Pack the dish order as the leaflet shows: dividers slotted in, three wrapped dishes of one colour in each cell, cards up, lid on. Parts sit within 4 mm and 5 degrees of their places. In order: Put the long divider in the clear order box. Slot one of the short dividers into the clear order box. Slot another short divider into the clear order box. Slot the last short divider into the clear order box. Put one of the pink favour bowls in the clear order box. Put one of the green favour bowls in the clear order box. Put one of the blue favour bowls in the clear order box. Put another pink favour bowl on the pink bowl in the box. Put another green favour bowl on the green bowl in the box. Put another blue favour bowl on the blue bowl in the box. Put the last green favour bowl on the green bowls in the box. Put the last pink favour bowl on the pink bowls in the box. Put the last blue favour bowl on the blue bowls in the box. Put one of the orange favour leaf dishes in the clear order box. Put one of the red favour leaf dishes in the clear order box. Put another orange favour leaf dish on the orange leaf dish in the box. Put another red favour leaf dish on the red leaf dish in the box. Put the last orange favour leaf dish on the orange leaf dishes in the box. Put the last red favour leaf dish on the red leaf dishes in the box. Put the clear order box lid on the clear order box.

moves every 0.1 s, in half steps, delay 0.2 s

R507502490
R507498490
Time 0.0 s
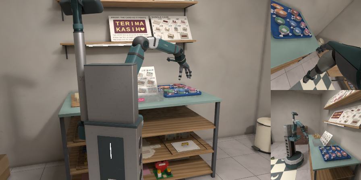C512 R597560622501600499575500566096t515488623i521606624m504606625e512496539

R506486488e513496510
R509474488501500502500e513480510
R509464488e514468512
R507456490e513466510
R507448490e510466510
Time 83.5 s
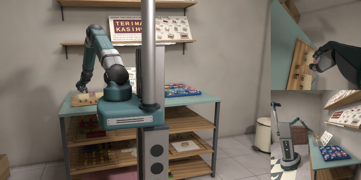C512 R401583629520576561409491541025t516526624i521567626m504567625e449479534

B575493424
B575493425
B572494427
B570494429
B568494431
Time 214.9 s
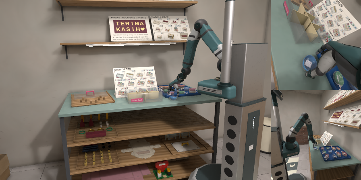C512 R585601662502600501430501571051t515502624i515591625m506543574e627465620

R501510494
hold
hold
hold
R498502497t500506500i500494500
hold
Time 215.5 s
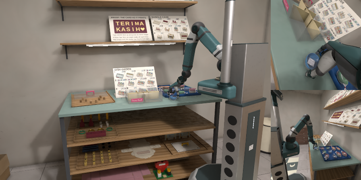C512 R585607662500600501431500573051t515502624i515591625m506543574e624469624

Rt500506500i500494500
R499500496t500505500i500494500
Rt500505500i500494500
Rt500501500i500499500
Rt501505500i501495500m500500499
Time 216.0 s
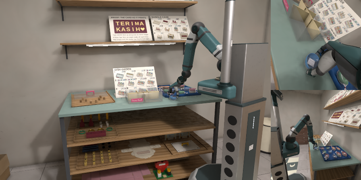C512 R585607662501600501431500573040t515508624i515584625m506543574e624469624

Rt501507500i501494500m500500497
Ri501493500
Rt500507500i500493500m500500497
Rm500500497
Rm500500497
hold
R499492496m500500497
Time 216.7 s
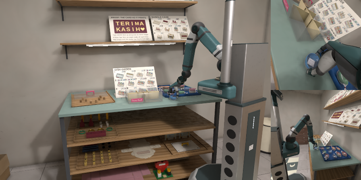C512 R585607662501600501431500573039t515509624i515583625m506544569e624469624

R499472496
R498448497
R493428498499498498500m500501498
R478422507
R450432521500496500500
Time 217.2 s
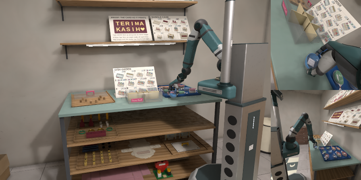C512 R585601662500600501431500573039t515509624i515583625m506544566e628465620

R426450535500494500500
R410468544500494500500
R403480547500494500500
R400486547501494502500
R401490546501496502500
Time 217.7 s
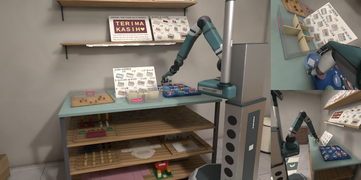C512 R568585671501600500428501569040t515509624i515583625m506545564e631460614

R406494542501496502500
R421498535
R441500525501498502500
R463500511
R483500501
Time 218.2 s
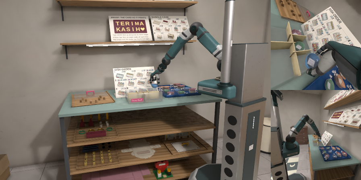C512 R545583684501600500425501566040t515509624i515583625m506545564e620469621

hold
hold
R498502494
R498516494
R498530494500502500500
R496542495
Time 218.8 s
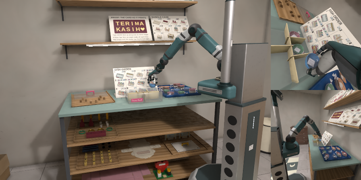C512 R541583685500600500425500566040t515509624i515583625m506545564e617472622

R496548495500502500500
R498552494
R500552493
R501550494
R499546496
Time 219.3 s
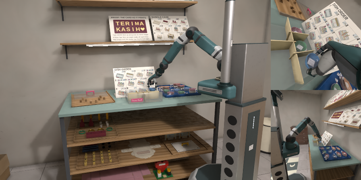C512 R541594685500600499425501566040t515509624i515583625m506545564e613478626

R498538494
R498526494
R498518494
R499514496
hold
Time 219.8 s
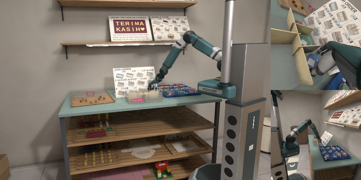C512 R541605685500600499425501566040t515509624i515583625m506545564e610484629

R498502494
hold
hold
Rt500506500i500494500
Rt500502500i500498500
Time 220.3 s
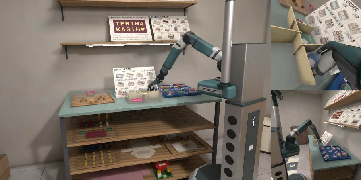C512 R541606685500600499425501566040t515509624i515582625m506545564e609485630

Rt500499500i500501500
Rt500497500i500503500
Rt500497500i500503500
hold
Rt500499500i500502500m500499503
R499492496m500500506
R499480496t500501500m500500506
R498464494m500500506
R498450494
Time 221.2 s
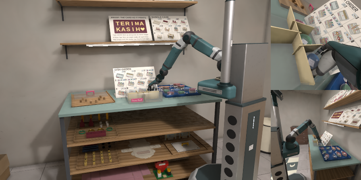C512 R541606686500600499425501566045t515505624i515587626m506544567e609485630

R498438494m500500503
R498436494
R500450493m500500501
R500466493
R499482496
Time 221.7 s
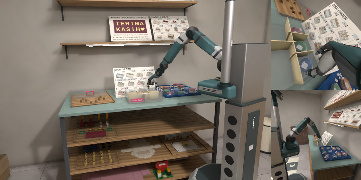C512 R541591686500600499425500566044t515506624i515587626m506544574e614477625

hold
hold
hold
R506502495t500496500i500504500
R524502499500504500500
R550500507500508500500
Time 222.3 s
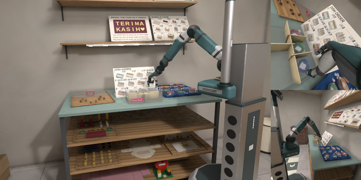C512 R541587686500600499425501566044t515506624i515587626m506544574e616474624

R577500514500512500500
R595500518502516499500
R603500519502518499500
R607500521502518499500
R610500524502520499500
